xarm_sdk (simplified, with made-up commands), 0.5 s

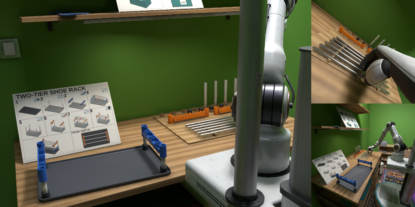R 579 -344 69, 17 -1 -98, 98 -2 17, 16, tips 21 48 176, 34 85 178, 9 86 178, -14 57 94, -30 55 85. Base. Camera -587 606 602, 88 -38 -29, -41 -91 -4
arm.set_servo_cartesian([579.1, -343.8, 68.5, 170.0, 0.4, 88.6])
arm.set_gripper_position(103)
arm.move_thumb(21.0, 47.6, 176.2)
arm.move_index(33.5, 85.2, 178.0)
arm.move_middle(8.7, 85.6, 178.4)
arm.move_ring(-13.9, 57.2, 93.8)
arm.move_little(-30.4, 55.4, 84.7)
base.move(0.0, 0.0, 0.0)

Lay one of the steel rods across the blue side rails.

arm.set_servo_cartesian([580.6, -342.8, 32.1, 170.0, 0.4, 88.6])
arm.set_gripper_position(82)
arm.move_thumb(21.0, 49.6, 176.2)
arm.move_index(33.5, 82.2, 178.0)
arm.move_middle(8.7, 81.6, 177.4)
arm.move_little(-30.3, 55.6, 84.4)
